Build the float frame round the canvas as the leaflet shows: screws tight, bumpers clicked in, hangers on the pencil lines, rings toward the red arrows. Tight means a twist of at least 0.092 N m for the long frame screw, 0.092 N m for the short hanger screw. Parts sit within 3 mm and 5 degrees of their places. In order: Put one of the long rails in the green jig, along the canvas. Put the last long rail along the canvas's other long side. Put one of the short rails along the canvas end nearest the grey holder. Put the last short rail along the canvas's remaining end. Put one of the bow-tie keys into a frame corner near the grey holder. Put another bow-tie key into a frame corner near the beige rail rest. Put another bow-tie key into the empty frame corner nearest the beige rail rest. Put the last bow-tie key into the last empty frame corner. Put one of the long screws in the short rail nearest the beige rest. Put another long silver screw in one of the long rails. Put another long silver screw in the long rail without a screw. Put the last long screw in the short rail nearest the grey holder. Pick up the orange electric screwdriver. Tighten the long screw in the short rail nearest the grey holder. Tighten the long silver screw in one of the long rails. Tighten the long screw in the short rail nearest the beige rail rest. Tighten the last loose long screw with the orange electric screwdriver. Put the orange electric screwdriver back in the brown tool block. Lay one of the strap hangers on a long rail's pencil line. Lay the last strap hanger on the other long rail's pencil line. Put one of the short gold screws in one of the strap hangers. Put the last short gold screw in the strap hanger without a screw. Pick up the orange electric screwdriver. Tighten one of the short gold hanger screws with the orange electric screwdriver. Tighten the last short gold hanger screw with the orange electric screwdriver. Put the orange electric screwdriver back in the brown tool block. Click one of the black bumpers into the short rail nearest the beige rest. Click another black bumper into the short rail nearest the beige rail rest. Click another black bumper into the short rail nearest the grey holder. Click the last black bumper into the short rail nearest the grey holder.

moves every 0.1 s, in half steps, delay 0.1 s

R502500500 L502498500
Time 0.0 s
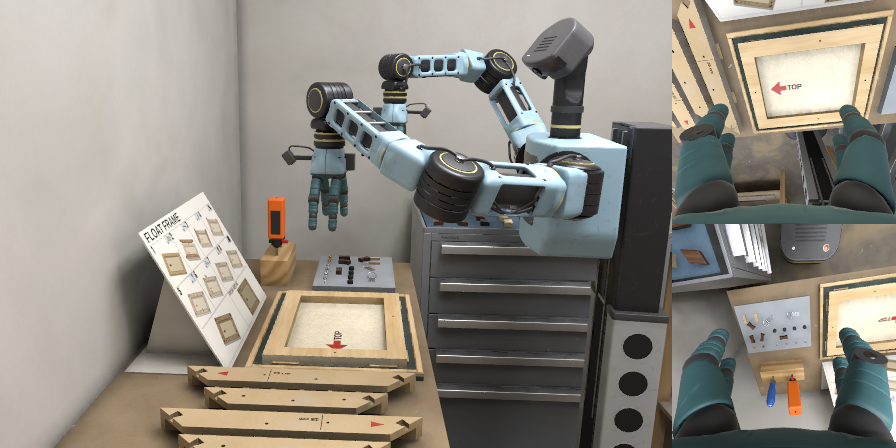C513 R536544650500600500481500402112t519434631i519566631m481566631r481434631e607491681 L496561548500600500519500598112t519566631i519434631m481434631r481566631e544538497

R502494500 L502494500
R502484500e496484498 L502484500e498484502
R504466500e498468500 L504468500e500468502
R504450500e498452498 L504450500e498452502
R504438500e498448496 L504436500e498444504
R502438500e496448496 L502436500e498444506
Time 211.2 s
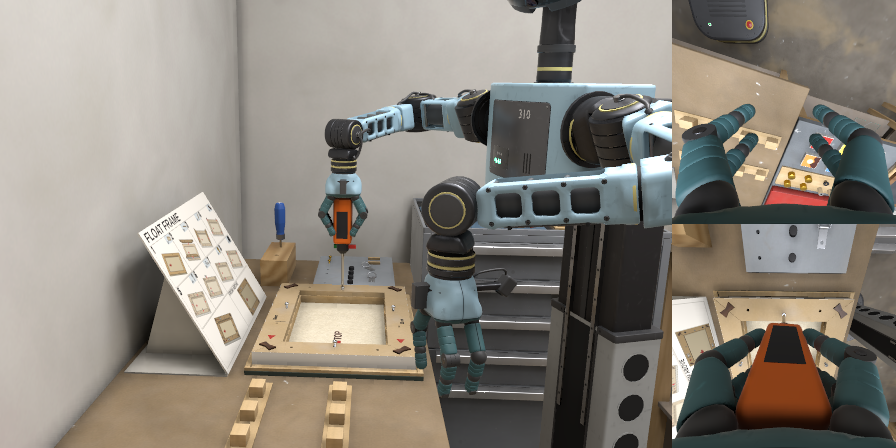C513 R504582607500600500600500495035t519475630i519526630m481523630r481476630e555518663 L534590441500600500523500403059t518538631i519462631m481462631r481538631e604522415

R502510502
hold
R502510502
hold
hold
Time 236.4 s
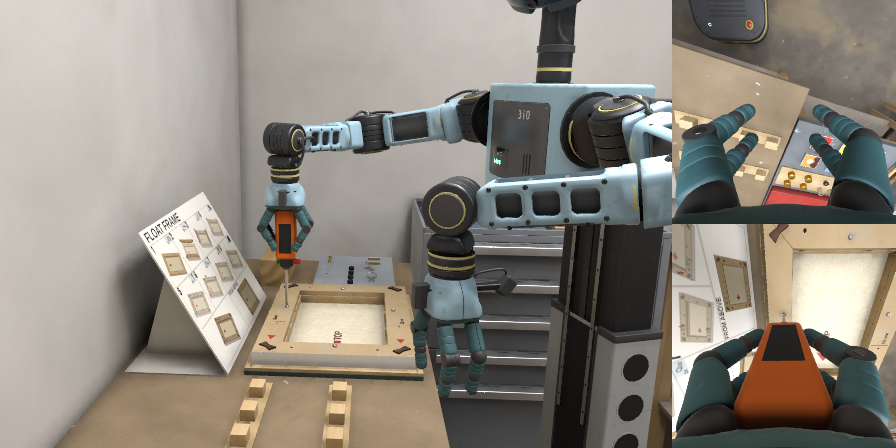C513 R473582574500600502600500494035t519475629i519526630m481522630r481478629e521529633 L534590441500600500523500403059t518538631i519462631m481462631r481538631e605522415

hold
hold
hold
hold
hold
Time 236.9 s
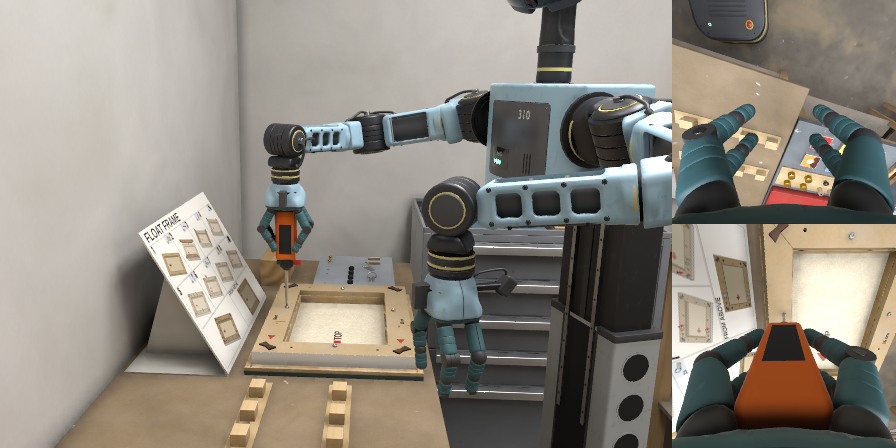C513 R473583574500600503600500494035t519475629i519526630m481522630r481478629e521529633 L534590441500600500523500403059t518538631i519462631m481462631r481538631e605522415

hold
R502508502
R502510502
R502512502
hold
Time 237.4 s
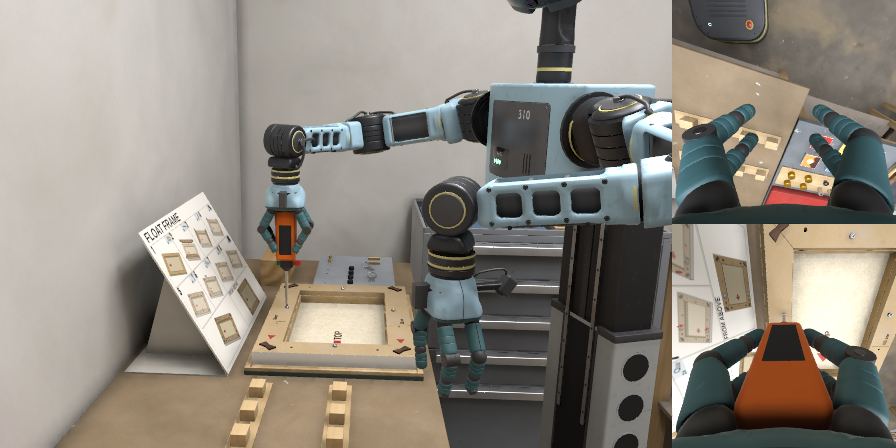C513 R473583574500600502600500494035t519475629i519526630m481522630r481478629e521529633 L534590441500600500523500403059t518538631i519462631m481462631r481538631e605522415

hold
hold
R502514504
hold
R502512504
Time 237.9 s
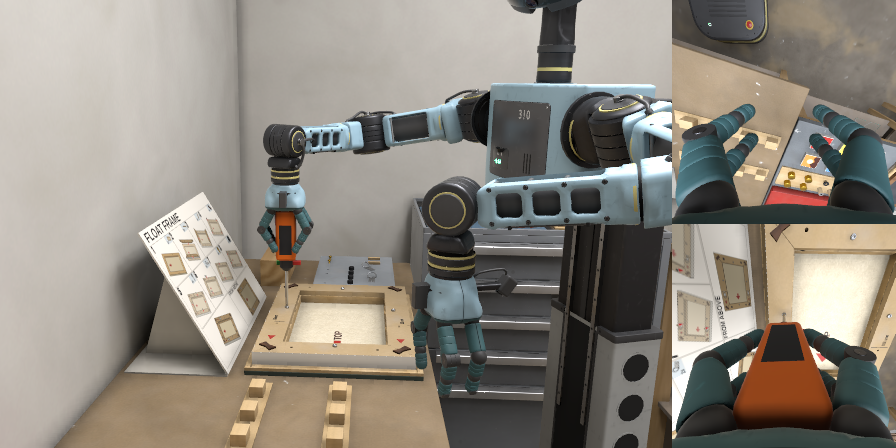C513 R473583574500600503600500496035t519475629i519525630m481522630r481478629e520529632 L534590441500600500523500403059t518538631i519462631m481462631r481538631e605522415

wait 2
R502510504498498498500
R502508504498492498500
R502506504498486498500
R502506502500484498500
hold
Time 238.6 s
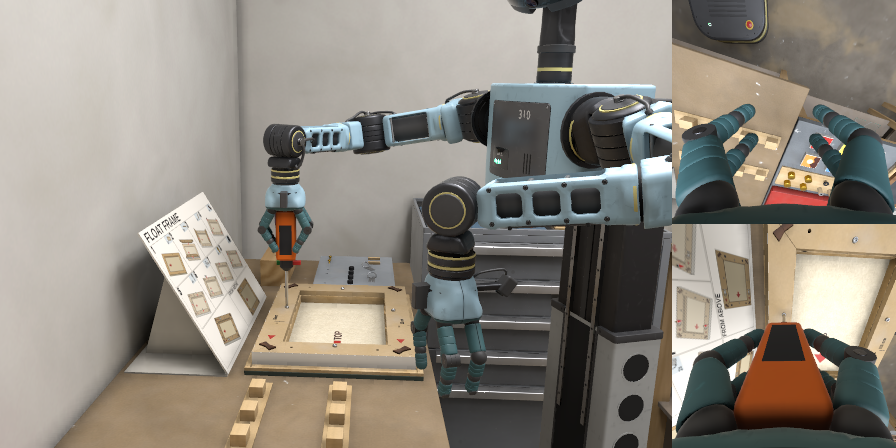C513 R473583574500600502600500500035t519475629i519526630m481522630r481478629e521529633 L534590441500600500523500403059t518538631i519462631m481462631r481538631e605522415

hold
hold
R502486504
R502464504
R500432506
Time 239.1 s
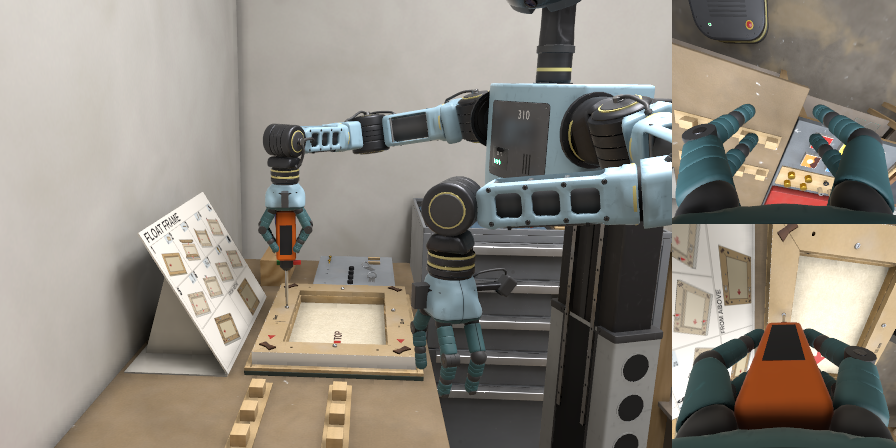C513 R473581574501600503600499505035t519475629i519526630m481522630r481478629e520528633 L533590441500600500523500403059t518538631i519462631m481462631r481538631e605522415

R501416516498500500500
R495430556
R489458601500504500500
R481484637500506500500
R479496651500506500500
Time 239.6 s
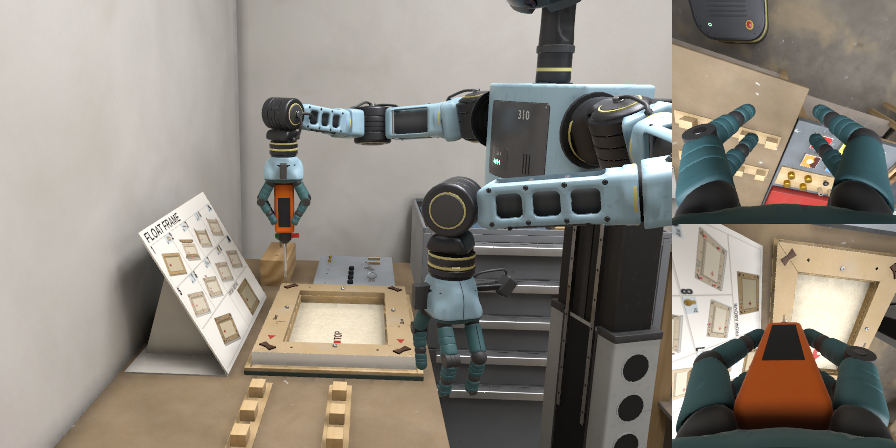C513 R471569584500600502600500504035t519475629i519526630m481522630r481478629e523524637 L534590440500600500523500403059t518538631i519462631m481462631r481538631e605522415

R478500655500506500500
R477500653500506500500
R477500651500506500500
R477500651500506500500
R477500649502506500500
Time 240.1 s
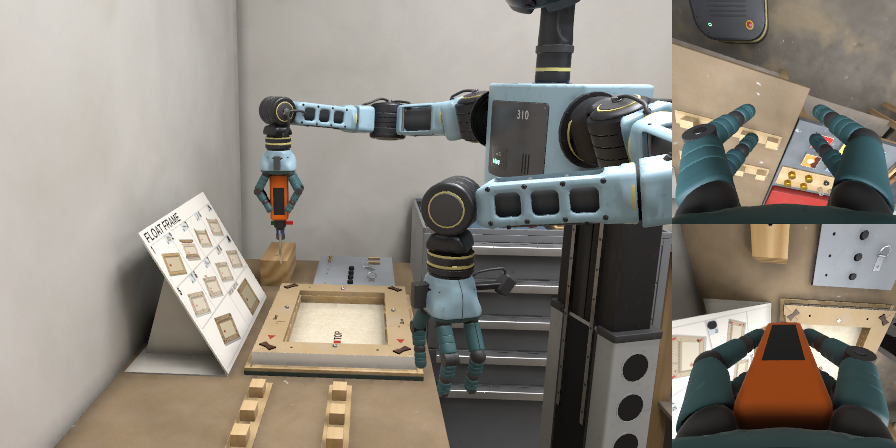C513 R465570621501600500600499499035t519475629i519526630m481522630r481478629e535522651 L533590441500600500523500403059t518538631i519462631m481462631r481538631e605522415

R479500649502506502500
R479502647502506502500
R481506637502506502500
R487512599
R493516556
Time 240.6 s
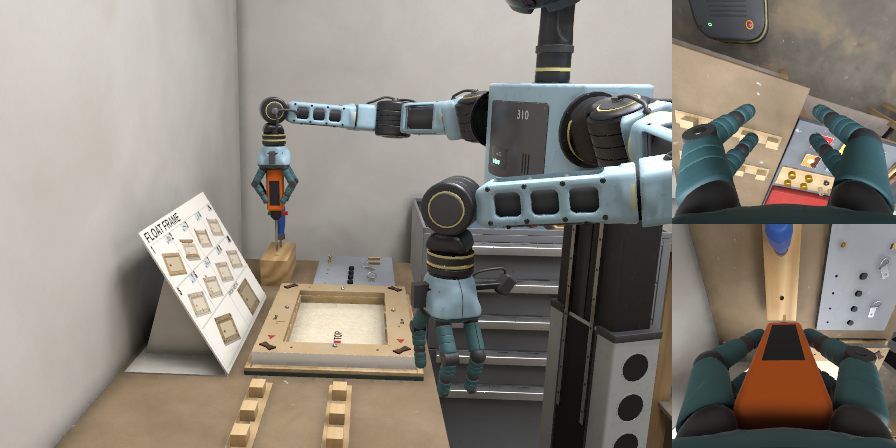C513 R461572651501600500600499495035t519475629i519526630m481522630r481478629e537521653 L533590441500600500523500403059t518538631i519462631m481462631r481538631e605522415

R499512520
hold
hold
hold
hold
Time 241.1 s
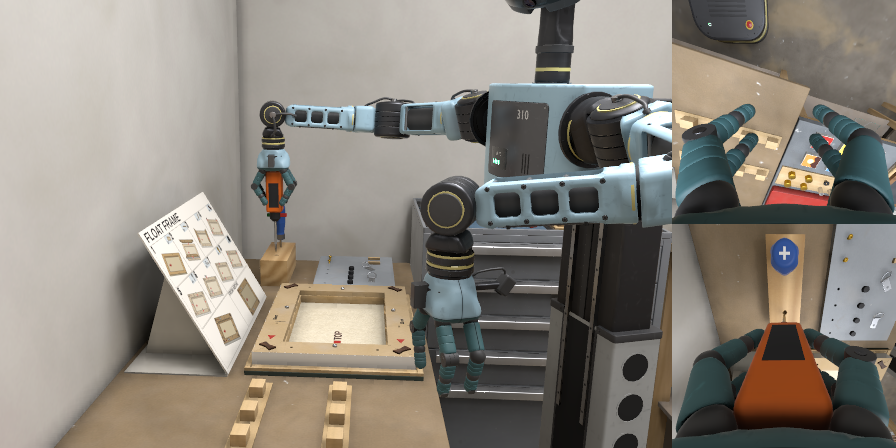C513 R460574654501600501600499495035t519475629i519526630m481522630r481478629e537521653 L533590441500600500523500403059t518538631i519462631m481462631r481538631e605522415

hold
hold
hold
R504496496
hold
R504496496
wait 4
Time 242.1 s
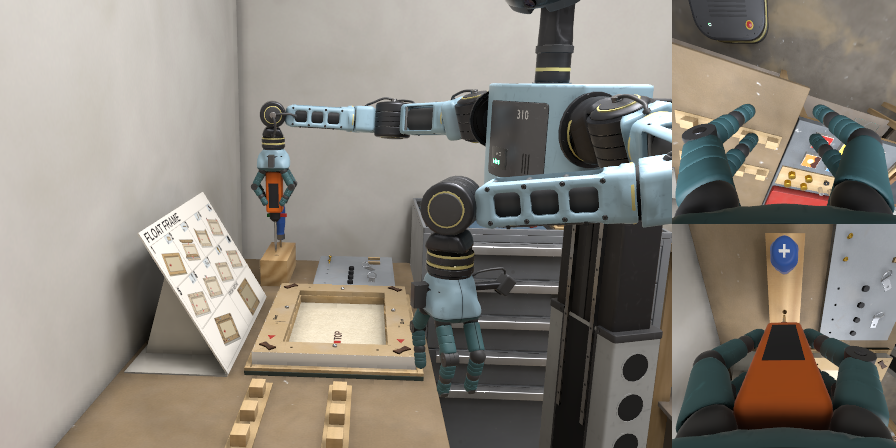C513 R460574654501600501600499495035t519475629i519526630m481522630r481478629e537521653 L533590441500600500523500403059t518538631i519462631m481462631r481538631e605522415

hold
R504502504
R506508508
R506514508
R504518504
R504530500
R504544498
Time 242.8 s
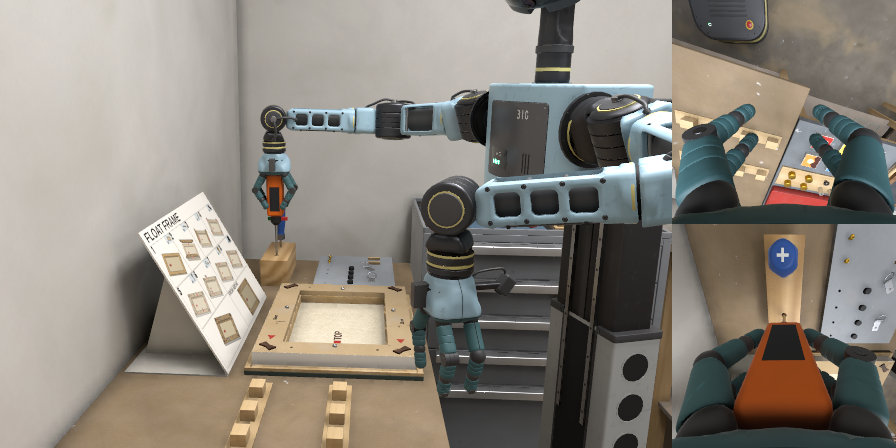C513 R461577655501600501600499495035t519475629i519526630m481522630r481478629e537522653 L533590441500600500523500403059t518538631i519462631m481462631r481538631e605522415

R504556498
R502558498
R502550498
R504536500
R504520500e494500496
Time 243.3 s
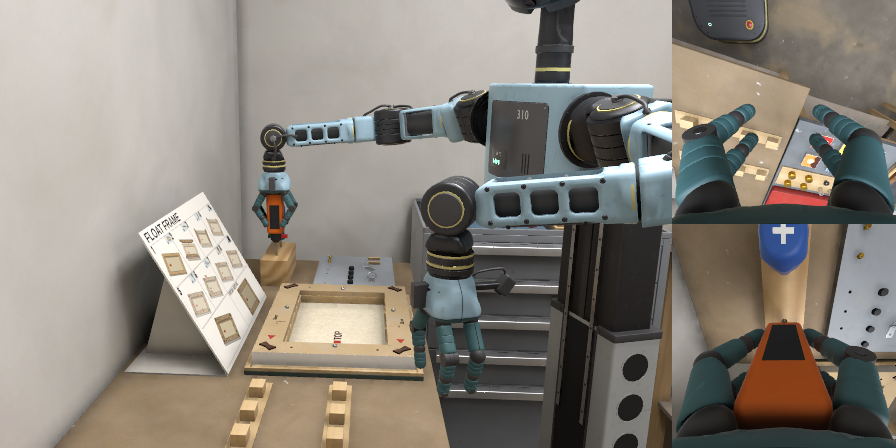C513 R461590655501600501600499495035t519475629i519526630m481522630r481478629e537526652 L533590441500600500523500403059t518538631i519462631m481462631r481538631e605522415

R504510500
hold
hold
R502496498
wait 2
R504498500t500518495i500477492m500474489r500521492
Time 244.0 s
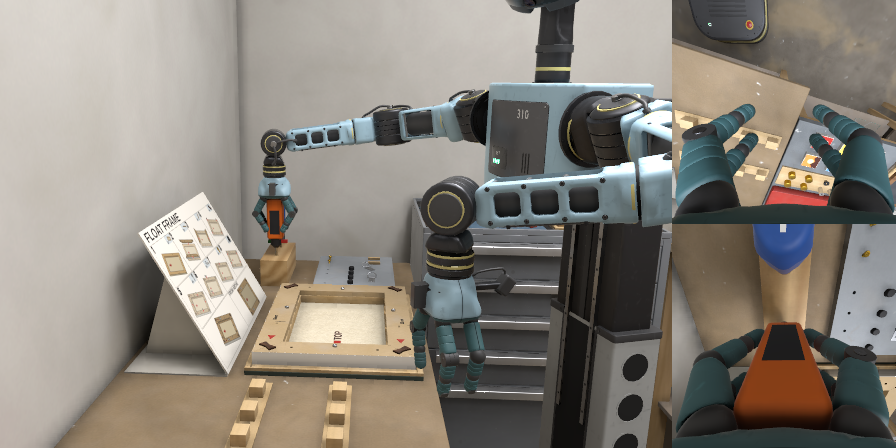C513 R461592655501600501600499495035t519475629i519526630m481522630r481478629e537525652 L533590441500600500523500403059t518538631i519462631m481462631r481538631e605522415

Rt500499500i500499500m500499500r500499500
Rt500498500i500502500m500502500r500498500
Rt500496500i500504500m500504500r500497500
R502498500t500491500i500509500m500512500r500490500
Rt499489501i500511501m500514500r500487501
Rt499490501i500511501m500511500
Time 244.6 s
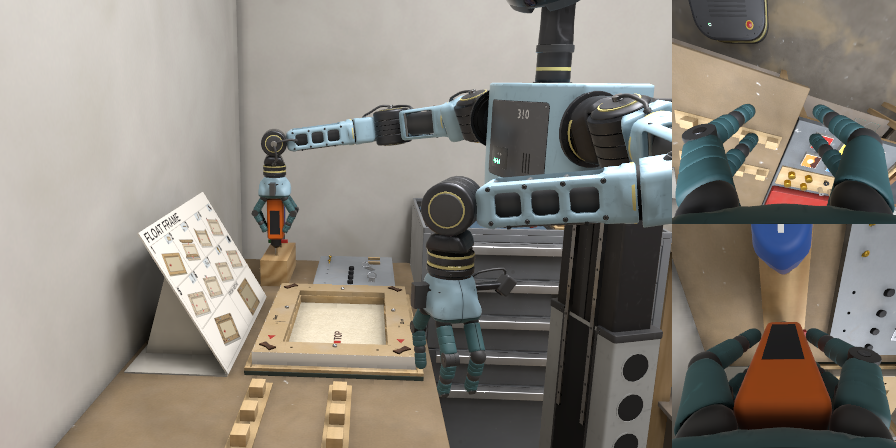C513 R461591655501600501600499495049t519467630i519532630m481530631r481471630e537525652 L533590441500600500523500403059t518538631i519462631m481462631r481538631e605522415

Rt499493501i500508500m500505500r500494501
Rt500498500i500506500m500501500
Ri500502500r500501500
Rt500507500i500489500m500490500r500510500
Rt500507500
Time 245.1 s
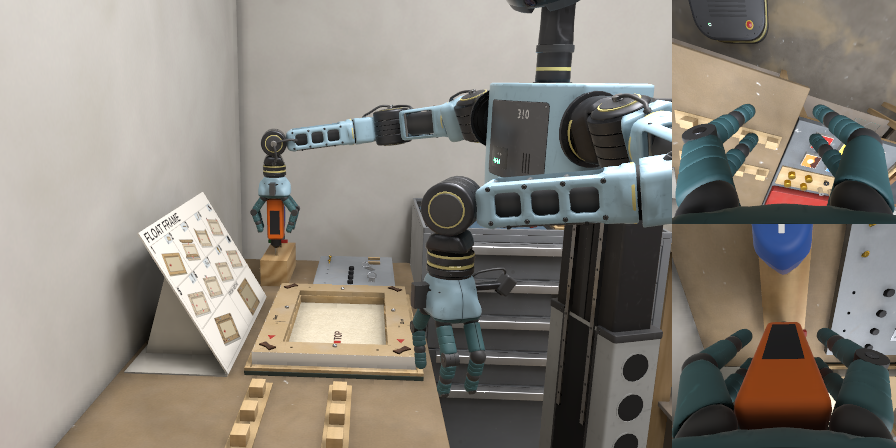C513 R461591655501600501600499495066t518460631i519542631m481537631r481463631e537525652 L533590441500600500523500403059t518538631i519462631m481462631r481538631e605522415

Rt500507500i500489499m500491499r500509499
Rt500507500i500491499m500492499r500508499
Rt500507499i500492499m500493499r500508499
Rt500507499i500493499m500493499r500507499
Rt500506499i500494499m500493499r500507499
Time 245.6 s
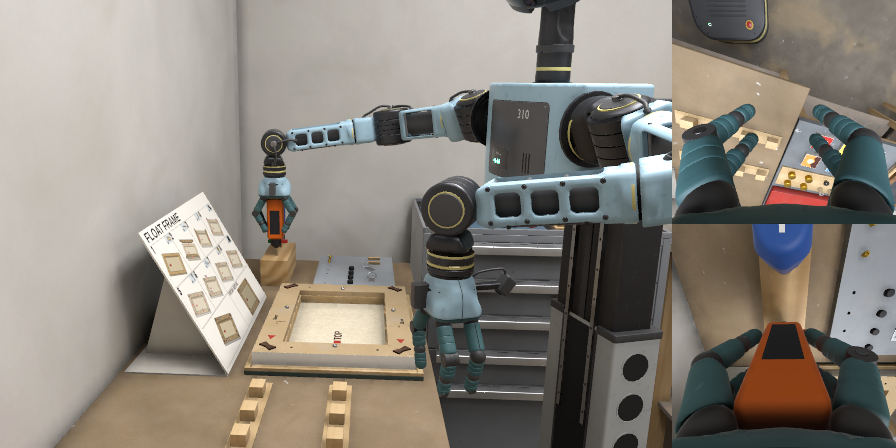C513 R461591655501600501600499495040t518471630i519528630m481525630r481475630e536525652 L533590441500600500523500403059t518538631i519462631m481462631r481538631e605522415

Rt500502500i500496500m500496500r500505500
R502488500t500501500i500498500m500498500r500502500
R502470500t500499500i500501500m500501500r500499500
R502444500t500497500i500502500m500502500r500498500
R504422500t500495500i500504500m500505500r500495500
R504408500t500490500i500510500m500513500r500487500
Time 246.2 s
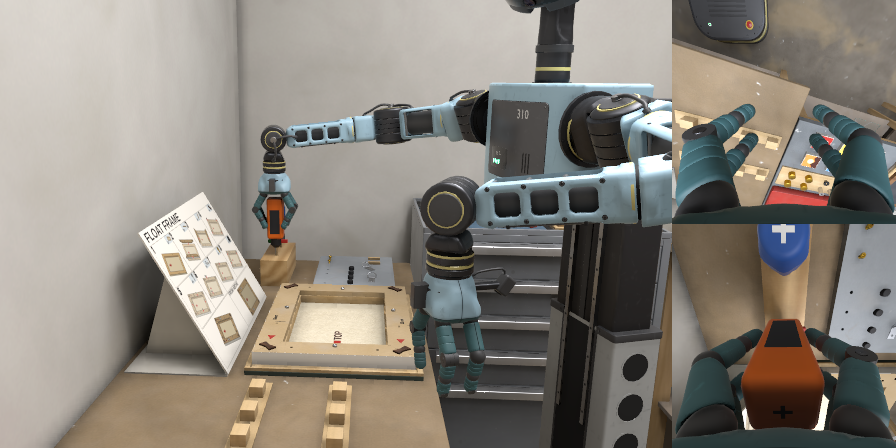C513 R461588655501600501600500494041t518471630i519529631m481525630r481475631e537524652 L533590441500600500523500403059t518538631i519462631m481462631r481538631e605522415

R504404500t500490500i500511500m500514500r500486500
R502414500
R502434500m500506500r500494500
R502458500t500498501
R502478500
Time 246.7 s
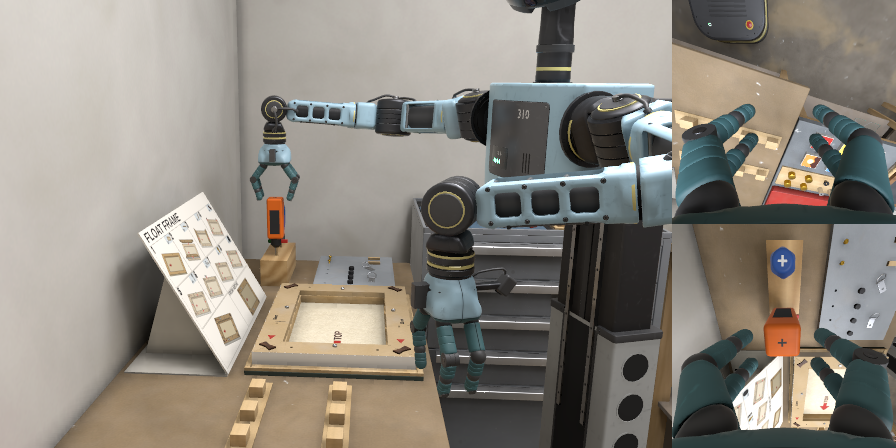C513 R461568655500600501600500495064t518460630i519540631m481540631r481460631e537519653 L533590441500600500523500403059t518538631i519462631m481462631r481538631e605522415

Ri500501501
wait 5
Rt500499500i500501500m500502501r500498501
Rt500493501i500508501m500508502r500492502
Rt500484501i500516501m500517502r500483502
Rt500481500i500522500m500521500r500479500
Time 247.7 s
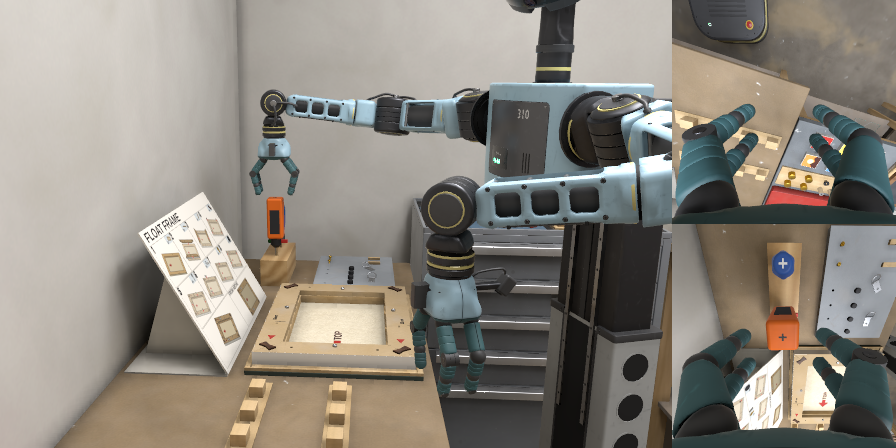C513 R461567655501600501600499495074t518454632i519545632m481545632r481455632e537519653 L533590441500600500523500403059t518538631i519462631m481462631r481538631e605522415

Rt500483499i500518499m500518499r500482499
Rr500489498
Ri500505499m500505499
hold
hold
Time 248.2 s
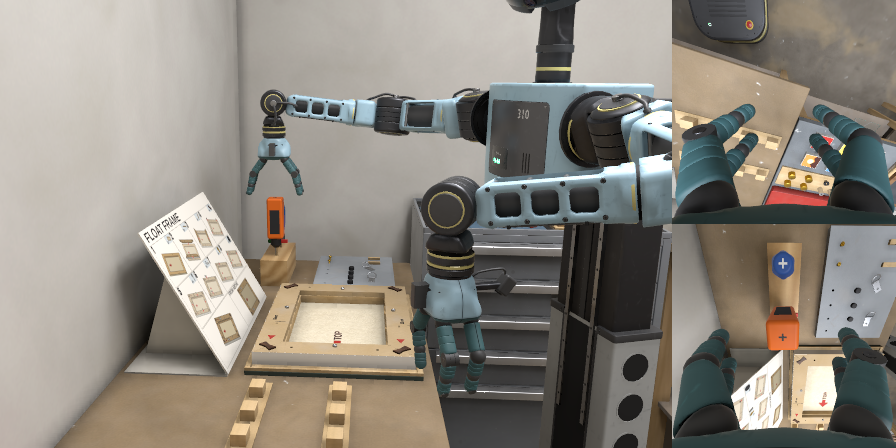C513 R461567655501600501600499495112t518434631i519566631m481566631r481435631e537519653 L533590441500600500523500403059t518538631i519462631m481462631r481538631e605522415

R528498501498500500500t500512500i500488500m500488500r500512500
R556498503
R588504506498490500500t500510499i500489499m500489499r500511499
R606512505498476500500t500510499i500490499m500490499r500511499
R602524501498456500500t500511498i500489499m500490499r500511498
